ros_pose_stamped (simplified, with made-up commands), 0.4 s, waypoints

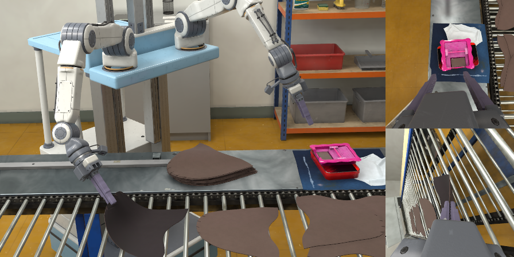R 714 -570 92, 73 6 -68, -68 -6 -73, 2. L 880 158 174, 30 28 -91, 76 -65 4, 68. Camera 1839 -1310 889, -66 63 -40, 70 71 -3
right_pose: {position: {x: 0.7142, y: -0.5703, z: 0.0921}, orientation: {x: -0.675, y: 0.621, z: -0.269, w: 0.295}}
right_gripper: {position: 0.0020}
left_pose: {position: {x: 0.8804, y: 0.1577, z: 0.1744}, orientation: {x: -0.886, y: -0.412, z: -0.200, w: 0.068}}
left_gripper: {position: 0.0681}

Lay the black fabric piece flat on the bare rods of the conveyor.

right_pose: {position: {x: 0.6578, y: -0.6145, z: 0.0418}, orientation: {x: -0.688, y: 0.615, z: -0.256, w: 0.289}}
right_gripper: {position: 0.0000}
left_pose: {position: {x: 0.8803, y: 0.1579, z: 0.1744}, orientation: {x: -0.887, y: -0.411, z: -0.200, w: 0.067}}
